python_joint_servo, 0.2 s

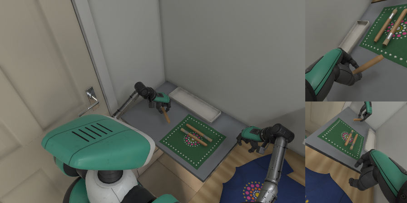R joints 80 37 -54 62 100 -86 -66, 611 -192 113, 0 3 -100, 7 100 3, 21, tips 15 22 125, 15 72 125, 6 44 74, -10 40 66, -21 39 59. L joints 34 32 -6 102 45 -85 -12, 565 266 63, -1 1 -100, -89 45 1, 4, tips 15 -33 124, 16 -60 126, 7 -45 63, -10 -42 57, -22 -41 51. Torso joints 196. Base. Camera -55 -398 1090, 44 54 -72, 70 -71 -10
right.servo_j([1.388, 0.638, -0.950, 1.081, 1.740, -1.495, -1.153])
right.gripper.move(0.021)
right.move_thumb(0.015, 0.022, 0.125)
right.move_index(0.015, 0.072, 0.125)
right.move_middle(0.006, 0.044, 0.074)
right.move_ring(-0.010, 0.040, 0.066)
right.move_little(-0.021, 0.039, 0.059)
left.servo_j([0.598, 0.560, -0.100, 1.785, 0.794, -1.484, -0.211])
left.gripper.move(0.004)
left.move_thumb(0.015, -0.033, 0.124)
left.move_index(0.016, -0.060, 0.126)
left.move_middle(0.007, -0.045, 0.063)
left.move_ring(-0.010, -0.042, 0.057)
left.move_little(-0.022, -0.041, 0.051)
torso.move(0.196)
base.move(0.000, 0.000, 0.000)

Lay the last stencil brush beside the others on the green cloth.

right.servo_j([1.388, 0.639, -0.949, 1.083, 1.741, -1.495, -1.152])
right.move_thumb(0.015, 0.021, 0.125)
right.move_ring(-0.010, 0.040, 0.067)
left.servo_j([0.670, 0.444, -0.213, 1.775, 0.599, -1.491, -0.028])
left.gripper.move(0.000)
left.move_thumb(0.016, -0.045, 0.121)
left.move_index(0.017, -0.049, 0.122)
left.move_ring(-0.011, -0.042, 0.057)
left.move_little(-0.022, -0.042, 0.051)
